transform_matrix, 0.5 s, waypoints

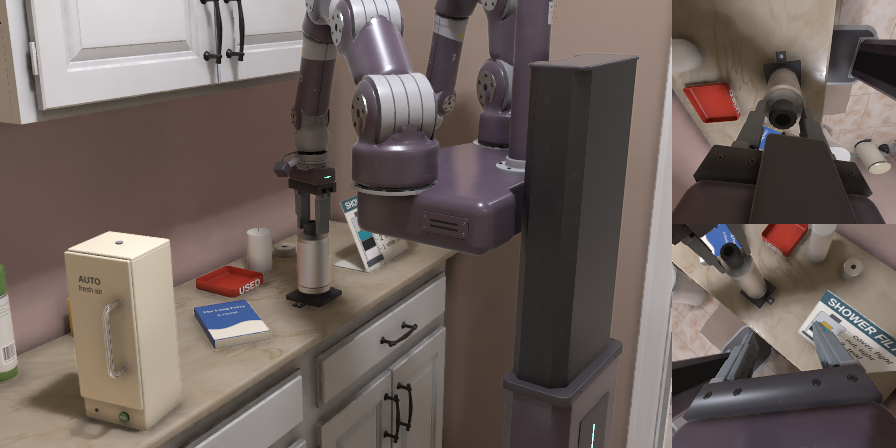R 372 -233 208, 32 44 -84, 80 -60 0, 77. L 413 -43 159, -1 1 -100, -98 19 1, 49. Base. Camera -566 1116 614, 60 -75 -29, -79 -62 -1
right matrix: 0.501 0.803 0.323 0.372 0.672 -0.596 0.439 -0.233 0.545 -0.003 -0.838 0.208; gripper: 0.077
left matrix: -0.189 -0.982 -0.008 0.413 -0.982 0.189 0.006 -0.043 -0.004 0.009 -1.000 0.159; gripper: 0.049
base: 0.000 0.000 0.000

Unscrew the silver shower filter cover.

left matrix: -0.963 -0.271 -0.008 0.413 -0.271 0.963 -0.001 -0.043 0.008 0.001 -1.000 0.159
